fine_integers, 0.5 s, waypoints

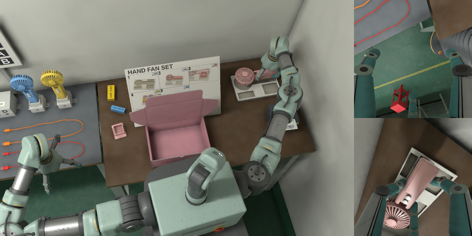R 598 -556 874, 11 0 -99, -99 9 -11, 62, tips 0 -25 151, 38 26 146, -39 26 146. L 307 456 1022, 0 0 -100, 0 -100 0, 142, tips 0 82 147, 71 -41 147, -71 -41 147. Base. Camera -234 137 2299, 44 -13 -89, -28 -96 0
59784,-55647,87365,-20662,22594,-1140,6231,0,-2535,15150,3764,2582,14624,-3854,2597,14625,30692,45593,102206,31409,24,-33,14210,0,8201,14657,7111,-4101,14653,-7108,-4100,14654,0,0,0

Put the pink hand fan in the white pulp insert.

59580,-55631,83411,-20294,22575,-789,4725,0,-1537,14847,3752,2011,14600,-3769,2067,14602,30660,45648,102189,31408,22,-16,14210,0,8201,14657,7111,-4101,14653,-7109,-4100,14654,-4,-13,-1
